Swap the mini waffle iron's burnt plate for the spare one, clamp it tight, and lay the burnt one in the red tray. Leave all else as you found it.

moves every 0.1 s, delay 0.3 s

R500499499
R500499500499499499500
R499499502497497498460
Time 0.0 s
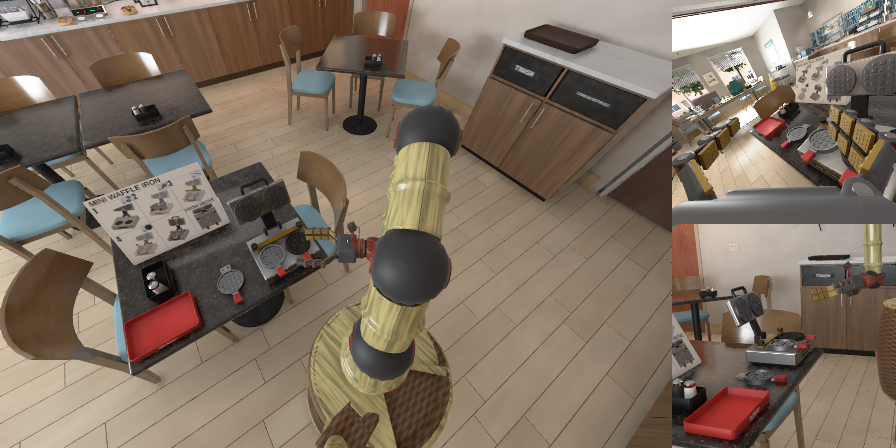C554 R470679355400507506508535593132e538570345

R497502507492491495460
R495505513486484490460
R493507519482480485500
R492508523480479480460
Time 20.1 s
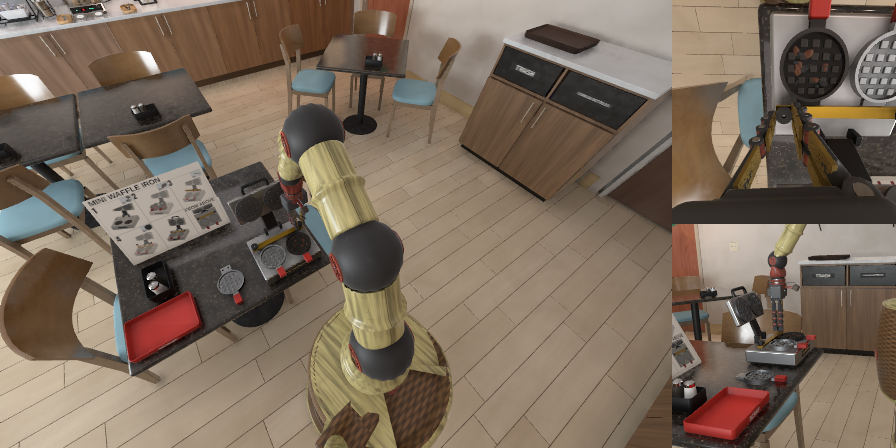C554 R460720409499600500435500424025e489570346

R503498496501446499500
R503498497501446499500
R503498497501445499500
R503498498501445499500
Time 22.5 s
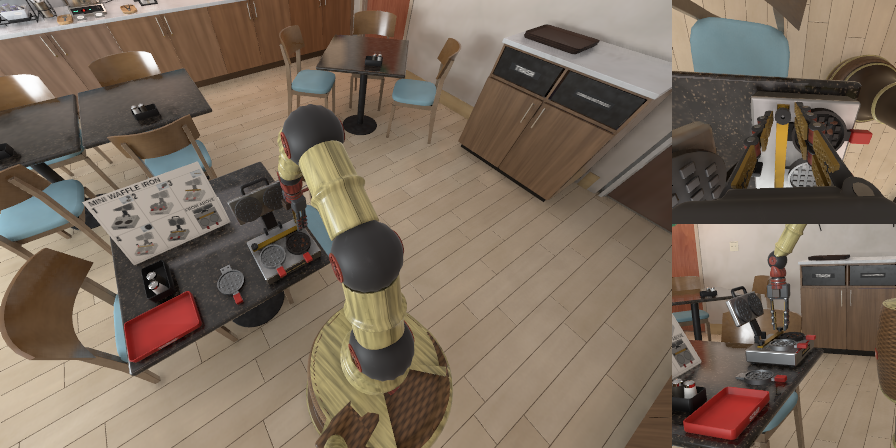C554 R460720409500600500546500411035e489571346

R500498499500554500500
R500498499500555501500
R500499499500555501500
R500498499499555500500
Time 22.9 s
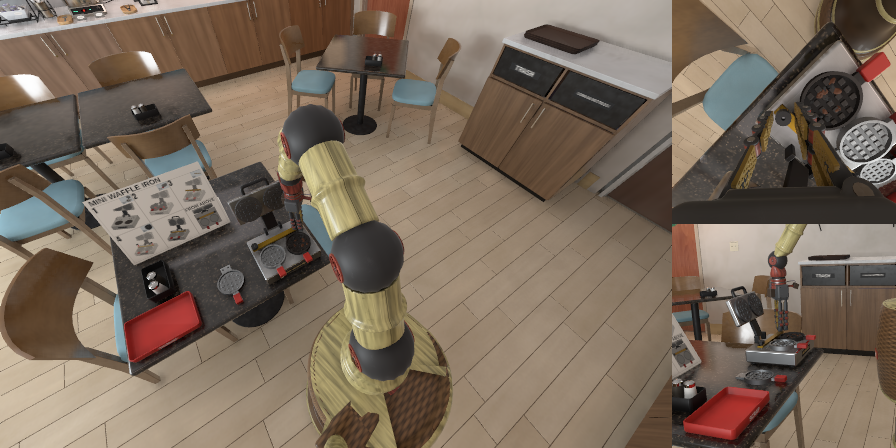C554 R460720409500600500465500406035e489571346

R500498498499555500500
R500498499500554500500
R501499499500554501500
R500498499500555501500
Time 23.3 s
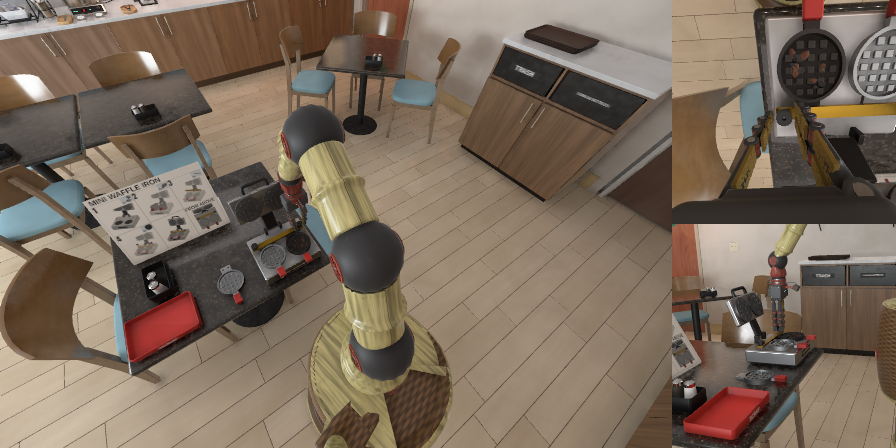C554 R460719409500600500407500463035e489571346

R500498498499555500500
R500498499499555500500
R500499499500555500500
R501498499500554500500
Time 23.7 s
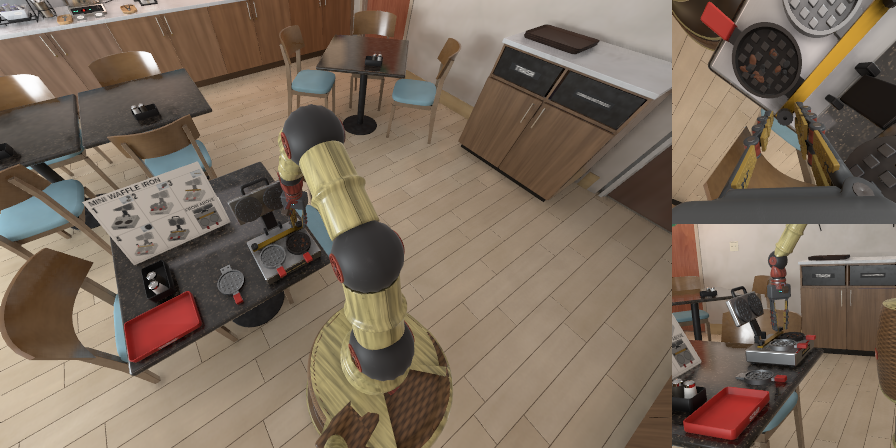C554 R460720409500600500406500534035e489571346

R501498498500554500500
R500498499500555501500
R500498499500555501500
R500498499500554500482
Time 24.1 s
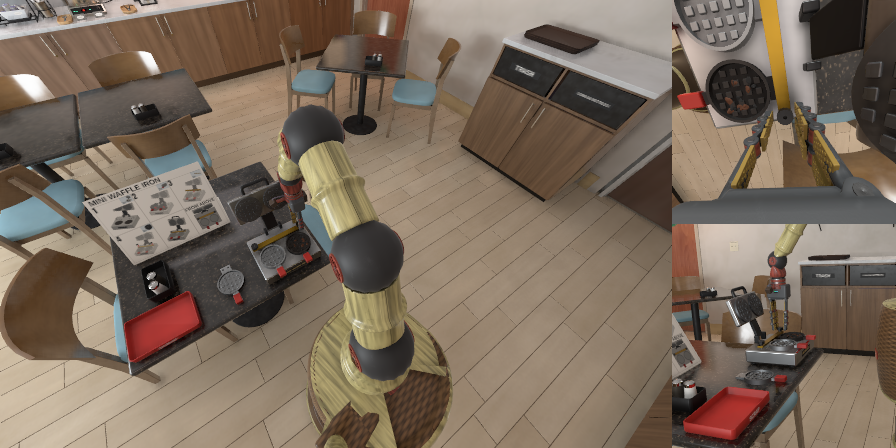C554 R460720409500600500472500596035e489571346

R500498499500549500500
R500498499500542500500
R500498499500525500500
R500499498500505500500
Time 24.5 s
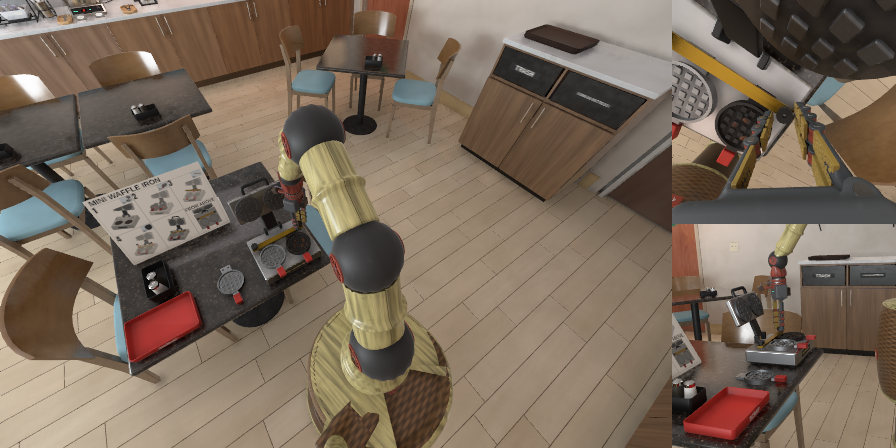C554 R460720409500600500551500586035e489571346

R500499499500483500500
R500499499500465500500
R500499499501453500500
R500499499501447500500
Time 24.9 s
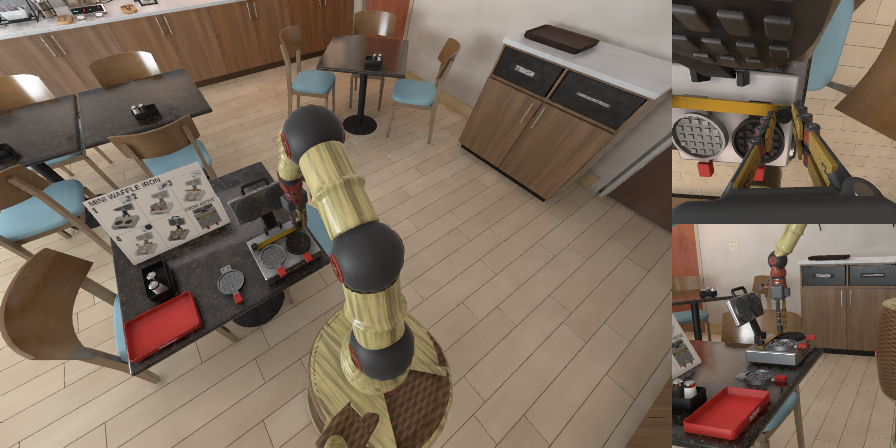C554 R460720409500600500571500570025e489571346

R500499498501446500500
R500498498501446500500
R500499498501445500500
R500499497501445500500
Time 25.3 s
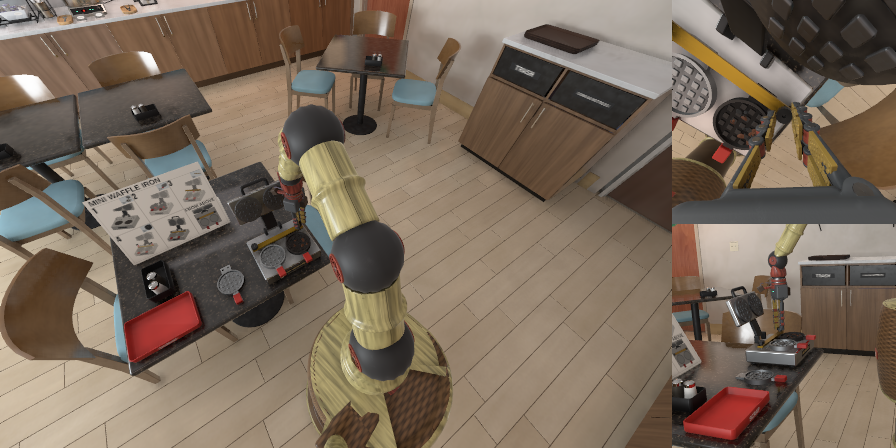C554 R460720409500600500507500600025e489571346

R500499497501445500500
R500499496500445500500
R500499496500445500500
R500499496500445500500
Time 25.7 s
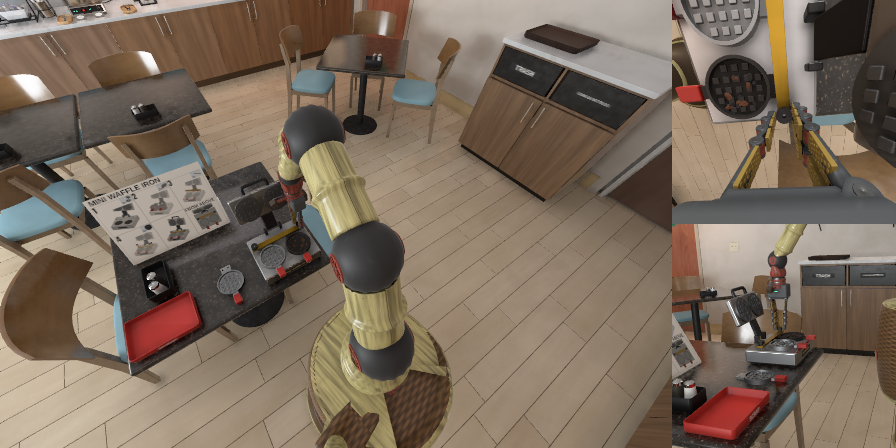C554 R460719409500600500431500573025e489571346

R501499495500445500500
R501499495500445499500
R501499495500446499500
R502499495500446499500
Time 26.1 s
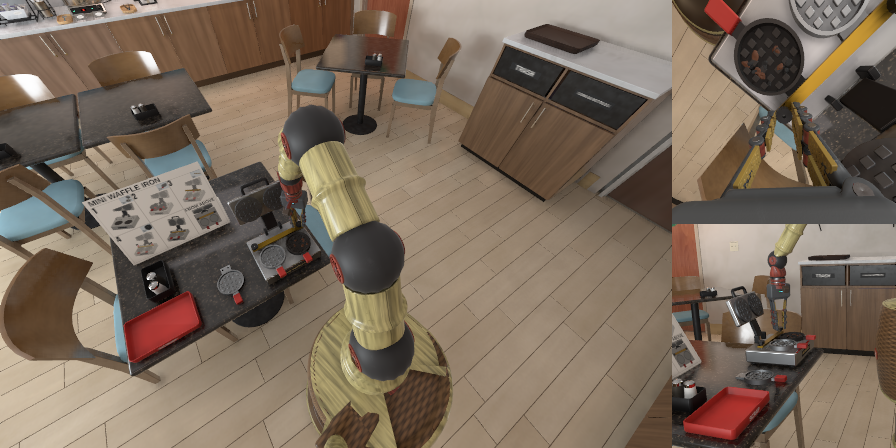C554 R460719410500600500400500508025e489571345

R502499495500445499500
R502499496500445499500
R502499496500445498500
R503499496500445498500
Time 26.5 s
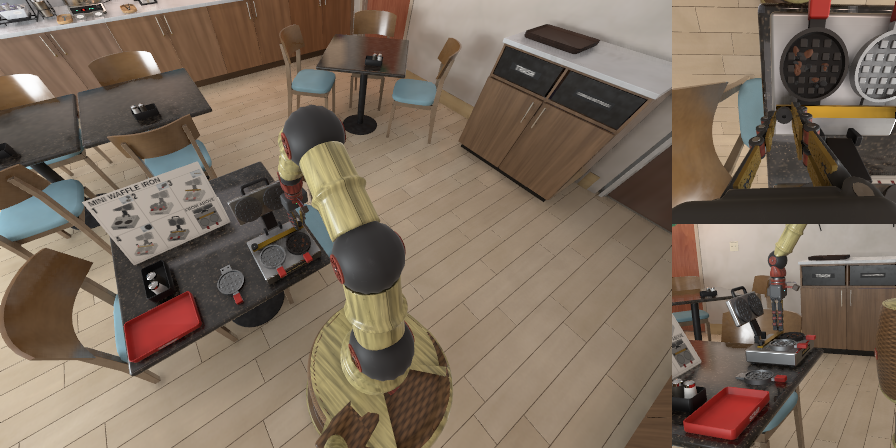C554 R460719409499600501434500425025e490570345

R503499496500445499500
R503499497501445499500
R503499497501446499500
R503498497501446499500
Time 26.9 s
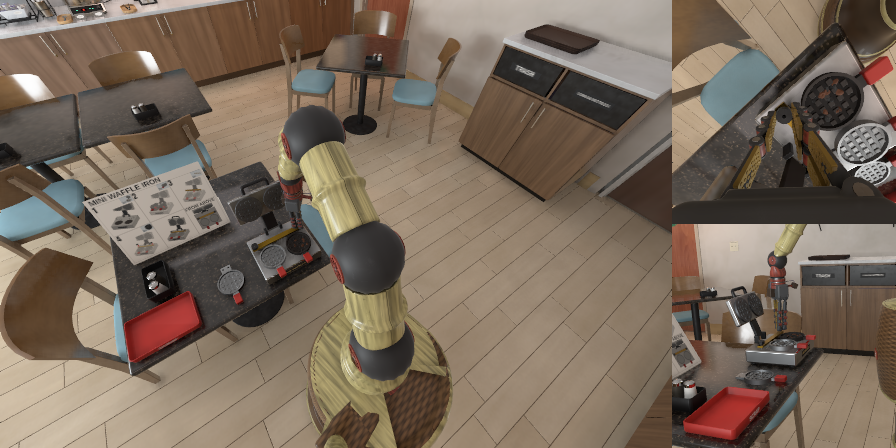C554 R460719409499600500512500401024e490571346

R503498498501445499500
R503499498501446499510
R502498498501451499500
R502498498501458500500
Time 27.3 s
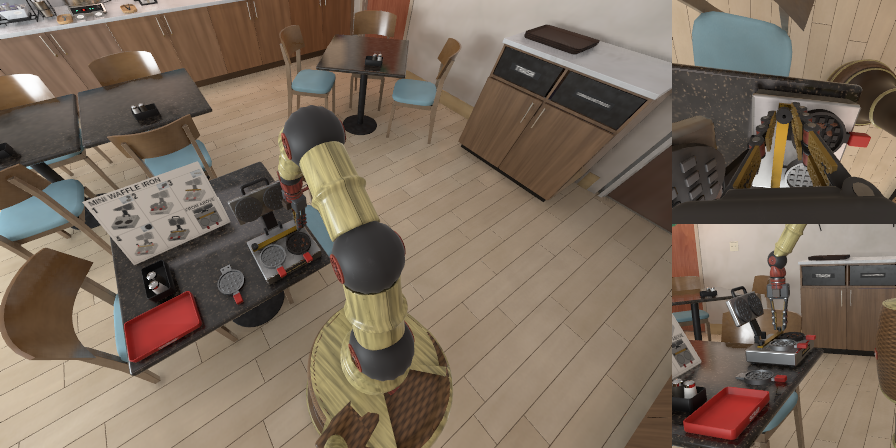C554 R460719409499600500575500434024e490571346

R502498499500475500500
R502499499500491499500
R500499499
hold
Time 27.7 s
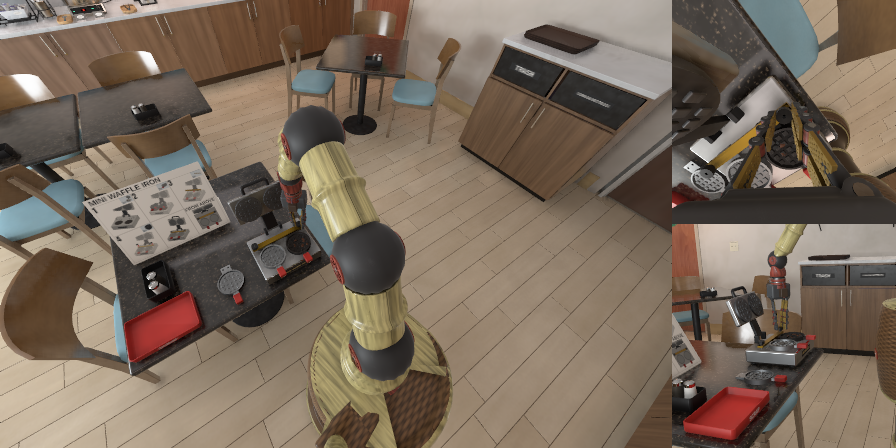C554 R460719409499600500600501507028e490571346

hold
hold
R501498498500518500500
R501498499500535501500
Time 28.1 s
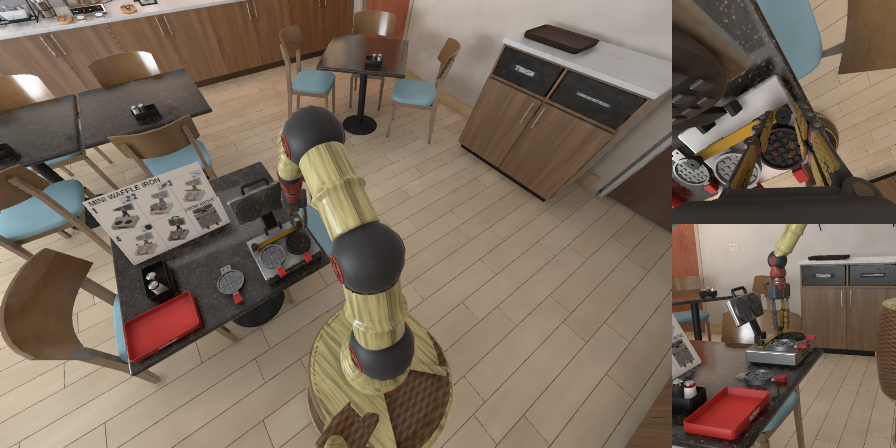C554 R460719409500600500599500510035e489571346

R500499499500545501500
R500499499500550500500
R500498499500552500500
R500498499500552500500
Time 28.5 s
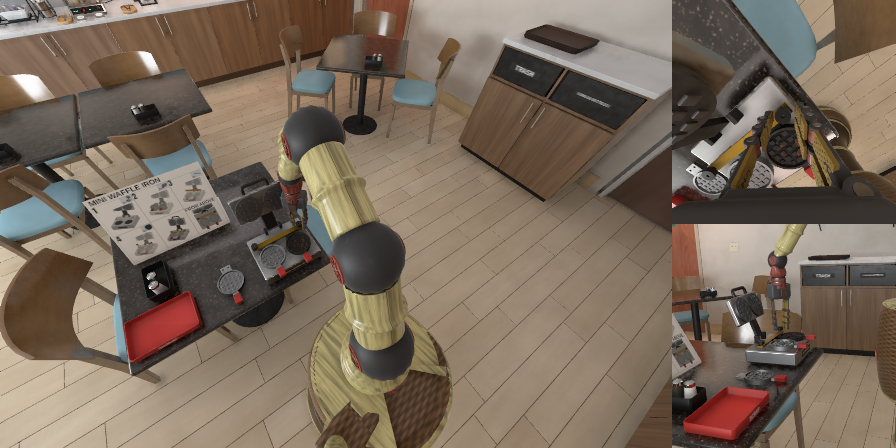C554 R460719409500600500597500475035e489571346

R500498498499552500500
R500498499499552500500
R501498499500552500500
R501499499500552500500
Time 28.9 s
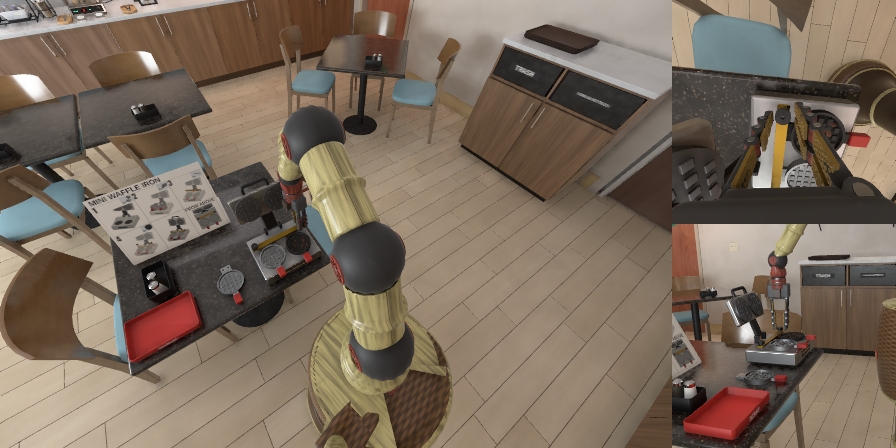C554 R460719409500600500551500414035e489571346

R500498498500552500500
R500498499500552500500
R500498499500552501500
R500499499500552501500
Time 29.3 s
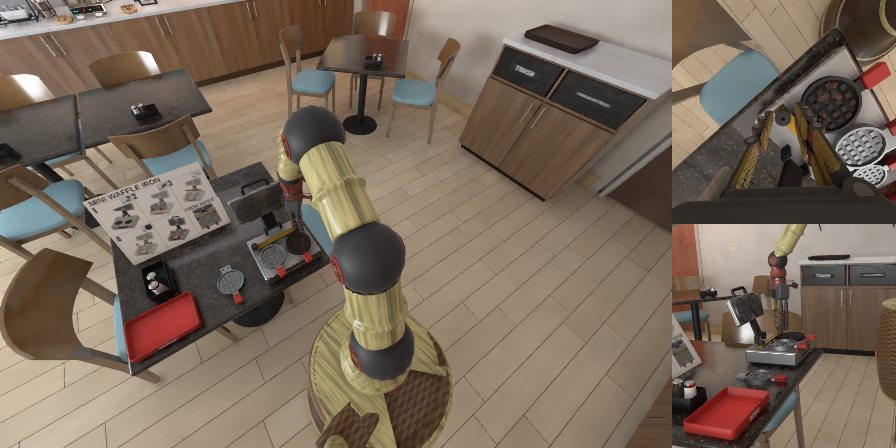C554 R460719409500600500474500403035e489571346

R500498499499552500500
R500498499499552500500
R500498499500552500500
R501499498500552500500
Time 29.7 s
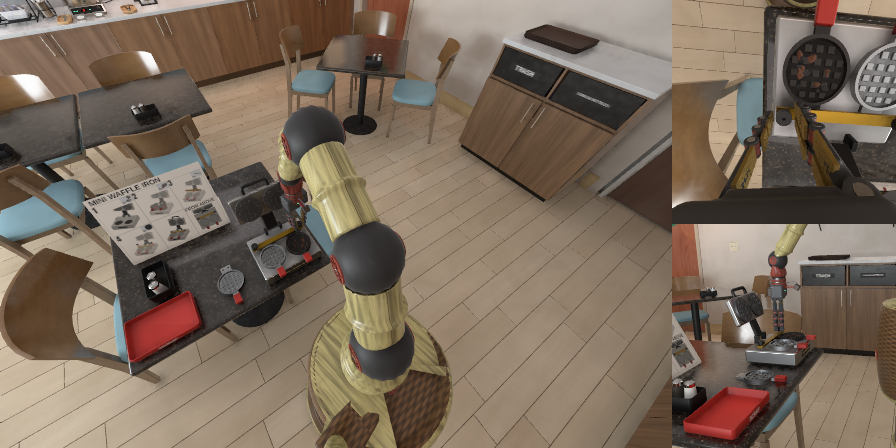C554 R460719409500600500418500442035e489571346

R501498498500552501500
R500498499500552501500
R500498499500552500500
R500498499499551500482
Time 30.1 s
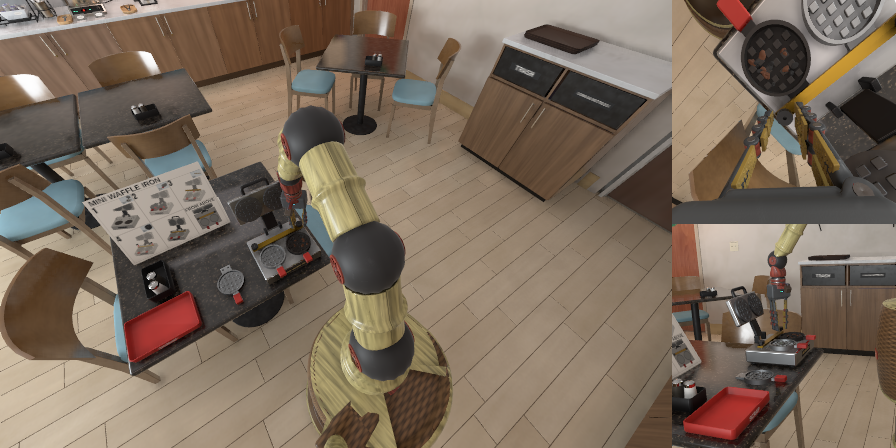C554 R460719409500600500402500518035e489571346

R500498499500547501500
R500498499500540500500
R501498498500523500500
R500498499500505500500
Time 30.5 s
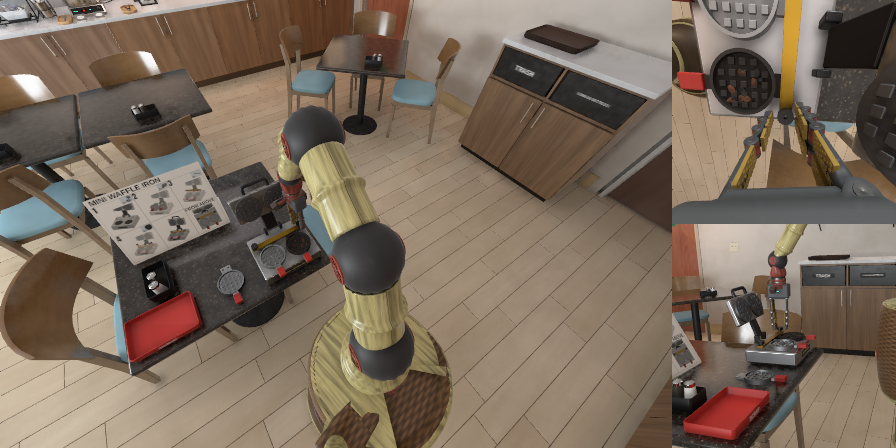C554 R460719409500600500451500587035e489571346

R500499499500483500500
R501499497500465500500
R501499497500453500500
R501498497500447499500
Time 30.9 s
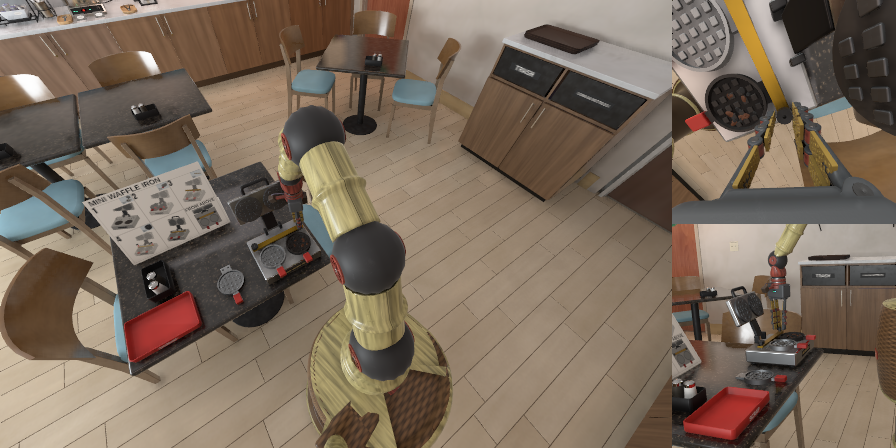C554 R460719409500600500474500596025e489571345

R501498497501445499500
R501498497500445500500
R501498497500445500500
R501498496500445499500
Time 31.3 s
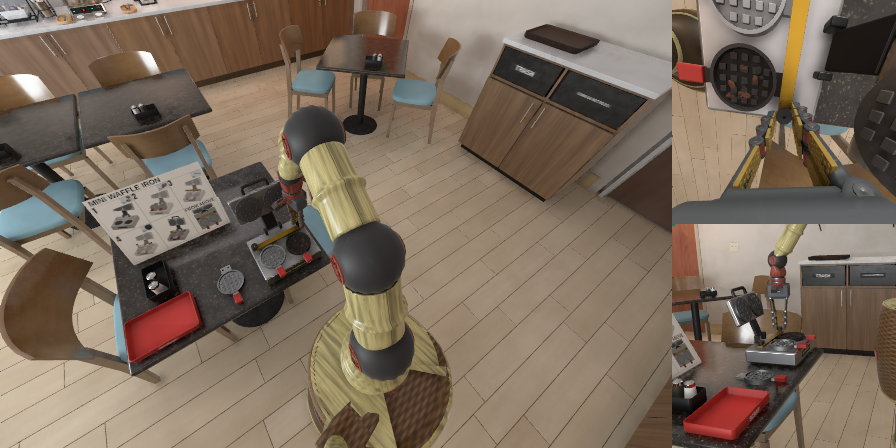C554 R460719409500600500417500555025e489571345

R501498496500444499500
R501498496500444499500
R501497496500445499500
R502497496500445499500
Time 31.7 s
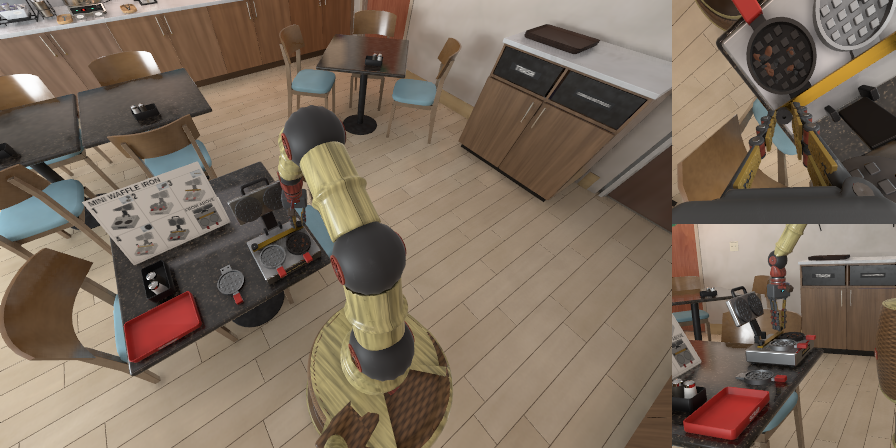C554 R460719409500600501403500476024e490571345

R502497496500444499500
R502497496500444499500
R502497497501445499500
R502497497501445499500
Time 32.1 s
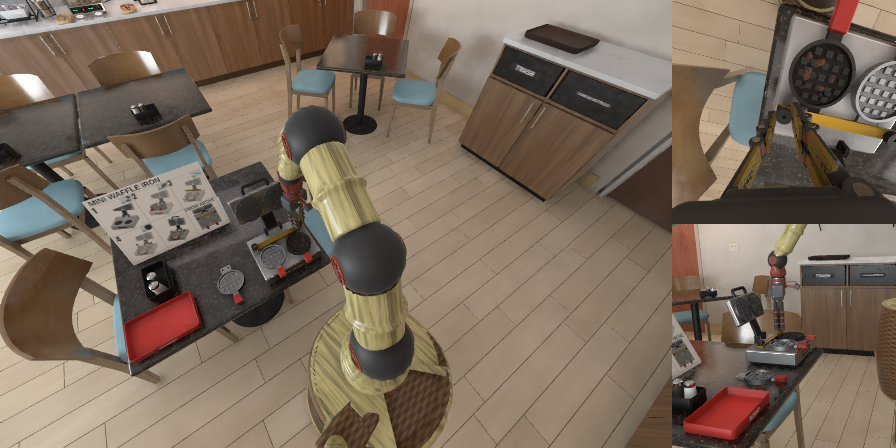C554 R460719409499600500453500412024e490571345

R502497497501445499500
R502497497501445499500
R502496497501445499500
R502497497500445499500
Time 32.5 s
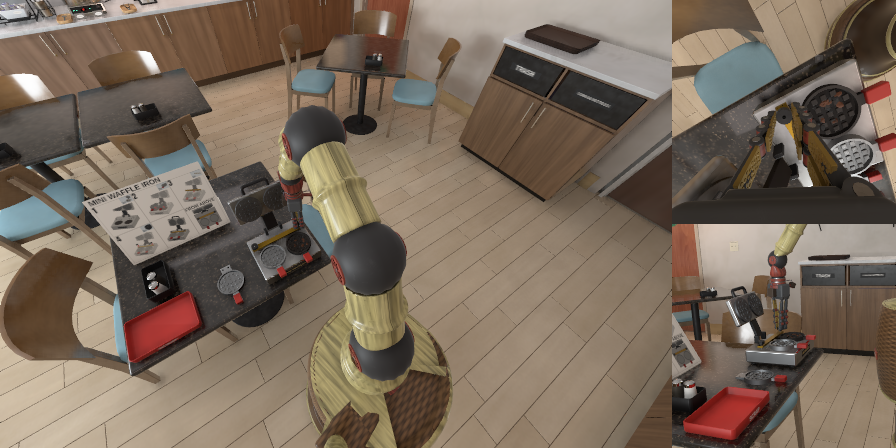C554 R460719409499600500534500406024e490571345

R501498498500450499500
R501499498500458499500
R501499498500474499500
hold
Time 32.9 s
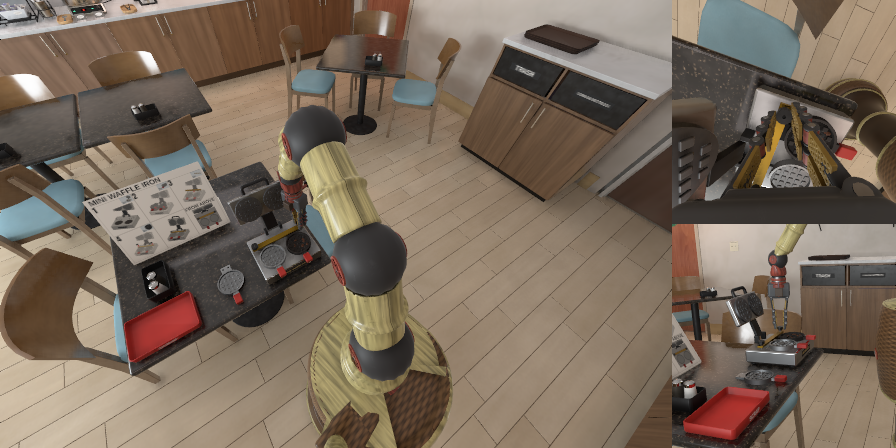C554 R460718409500600500592501460024e490570345

hold
hold
R501496498500502500500
R501492497500505500500
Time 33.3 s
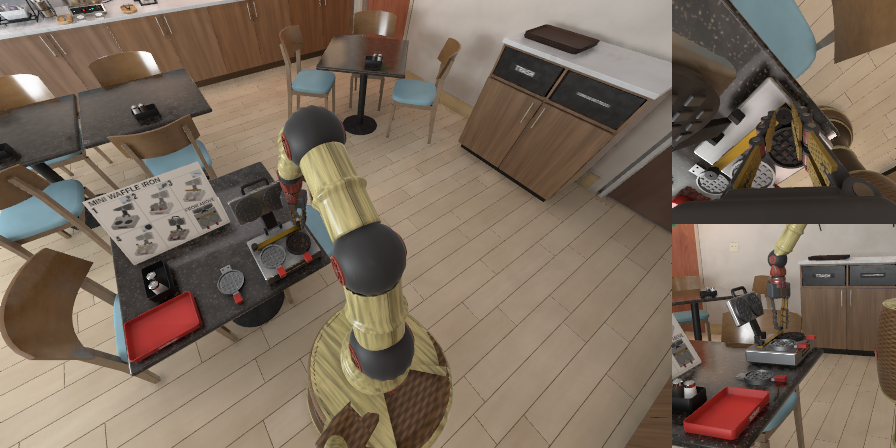C554 R460718409500600500600500490024e490570345

R499484496499513500500
R494479493499522500500
R481482486500532500500
R469488478500539500500
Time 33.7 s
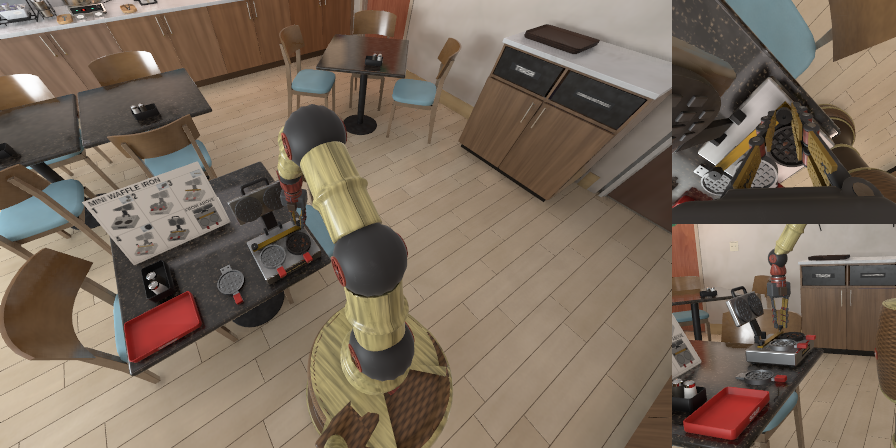C554 R460716408500600500598500480024e490569343

R461494473499544500500
R457498470499547500500
R456499469499547501500
R456498468499547501500
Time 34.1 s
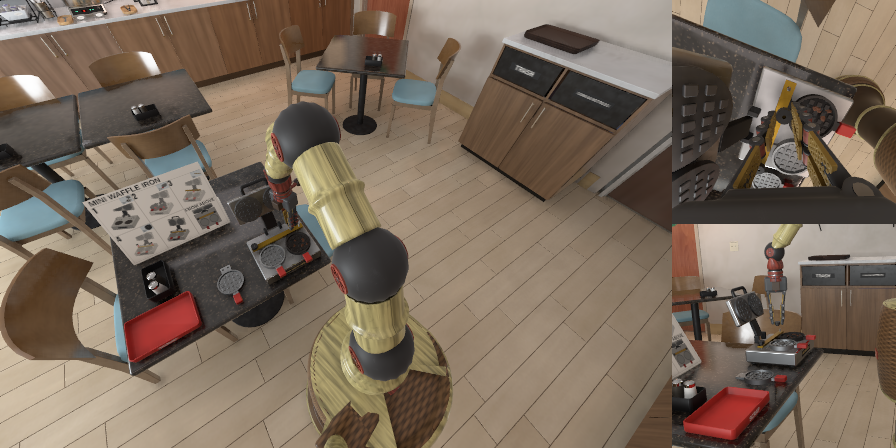C554 R450711402500600501578500438024e487566339

R457498469499547501500
R457499470499548501500
R455501472499549501500
R453503476499549501500
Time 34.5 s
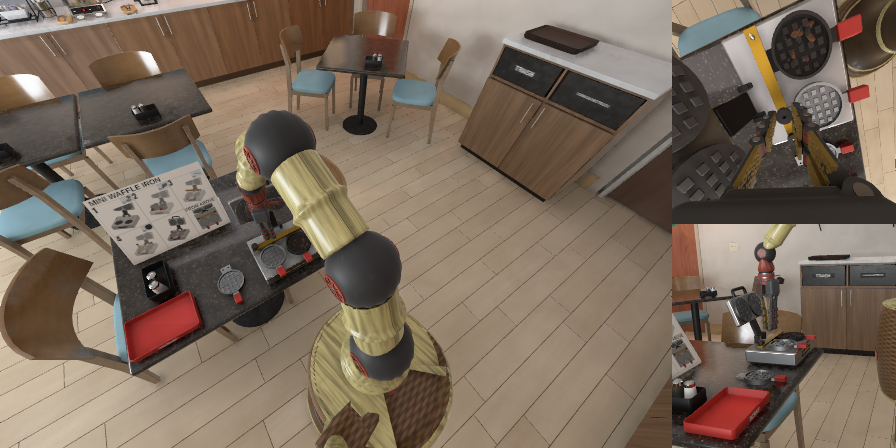C554 R428711388501600500509500400024e475566331

R453506482499547501500
R455510489500543501500
R458518502500536501500
R462526513500530502500
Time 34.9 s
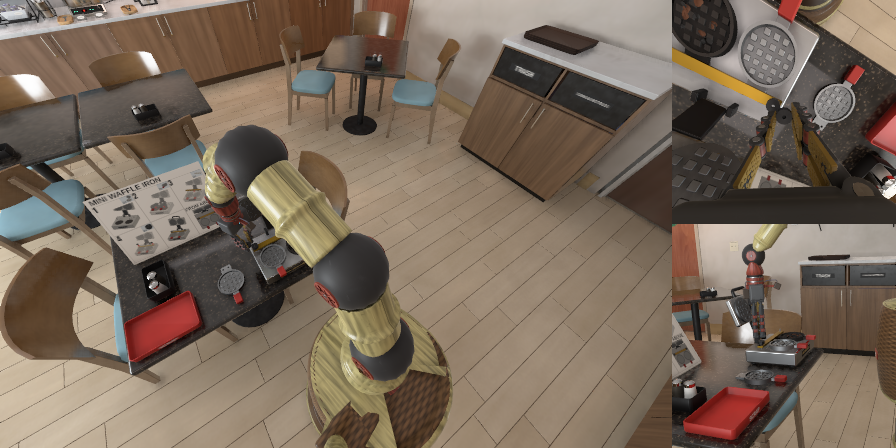C554 R408713378501600500440501420024e464570327

R465531520500524502500
R470533521500519502500
R480533516500512502500
R490531509501507502500
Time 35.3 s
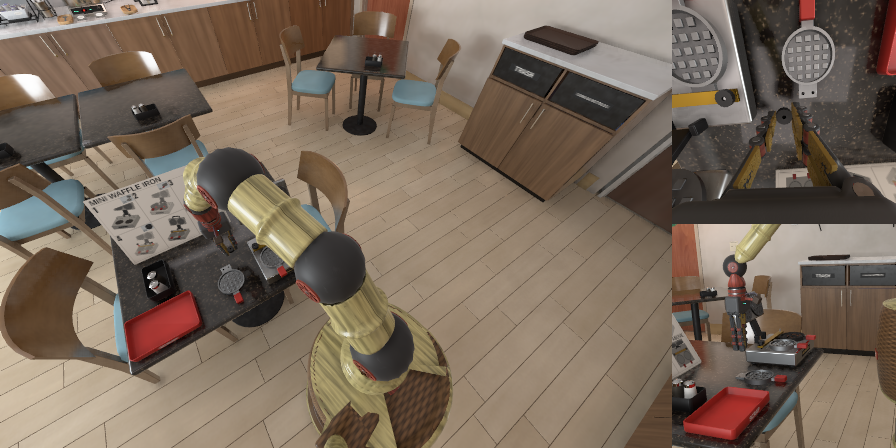C554 R391724381501600500410501456024e452585332

R497523505
R501515502501501501515
R502507502
R502503501
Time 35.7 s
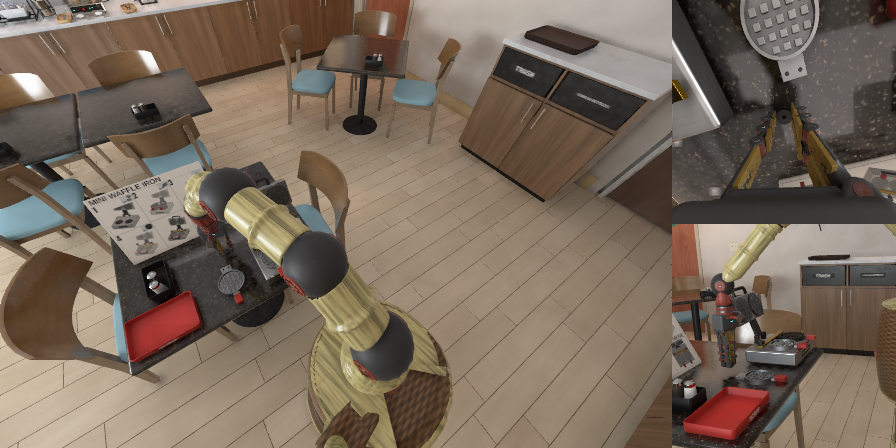C554 R384737385500600500405500468024e447598336

hold
hold
hold
hold
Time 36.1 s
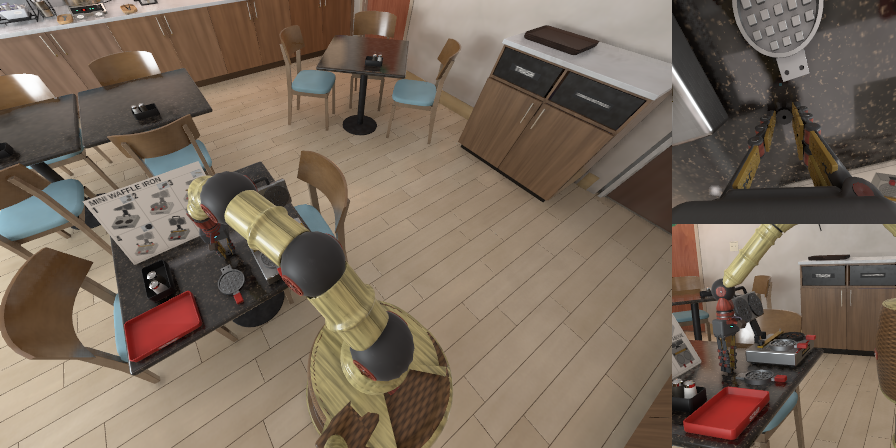C554 R384740386500600500405500468033e446600336

hold
hold
R501498500
hold
R502498501
R502498501
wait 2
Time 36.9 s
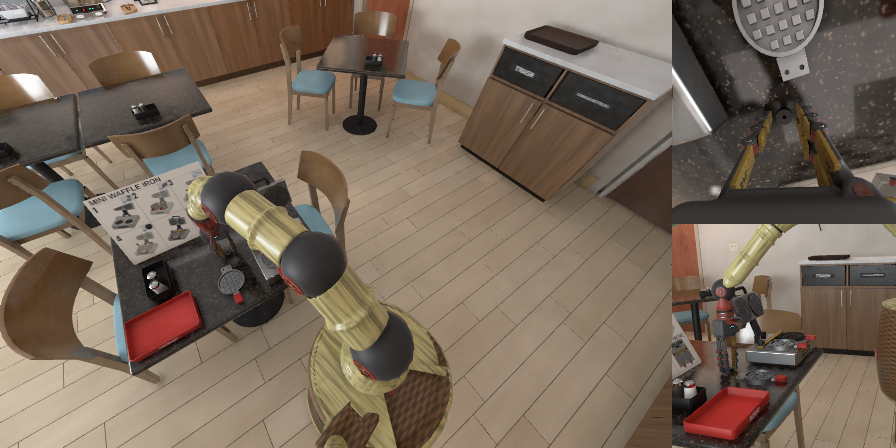C554 R384740386500600500405500468039e446600336

R501495500
R502489500
R504478498500504500500
R507468495500510500500
R515462490500522500500
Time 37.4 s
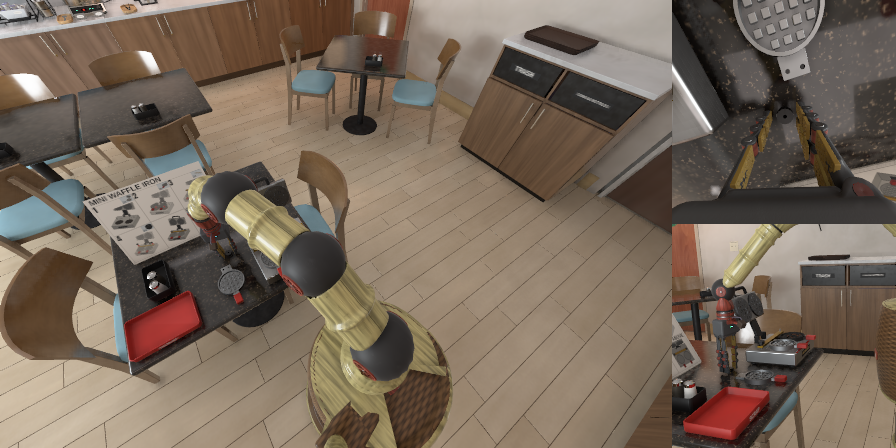C554 R384739386500600500405500468039e446598336

R523461485499534500500
R528461482499543500500
R530461482499548500500
R530468486498549499500
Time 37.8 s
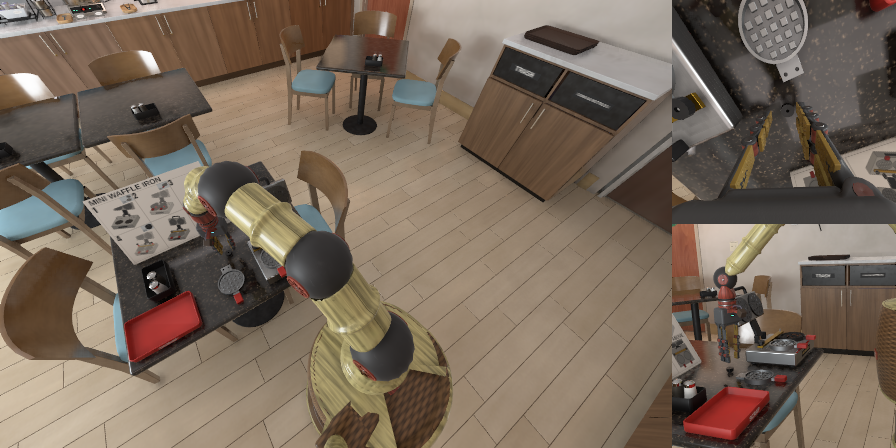C554 R389726383500600501400500492039e453584331

R528476492498549499500
R525486499498550499500
R524492505499550499500
R524495507499549499500
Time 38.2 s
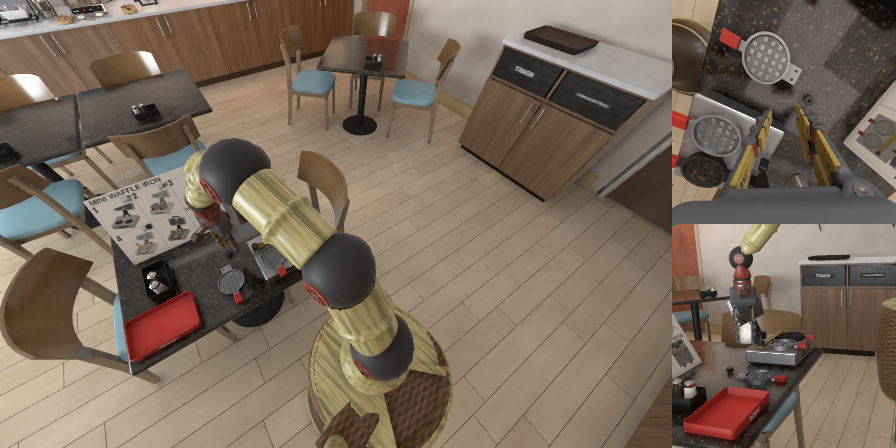C554 R400711377499600501420499560039e462570326

R523495507499548500500
R522495507500547500500
R520497506500543500500
R514501505500533500500
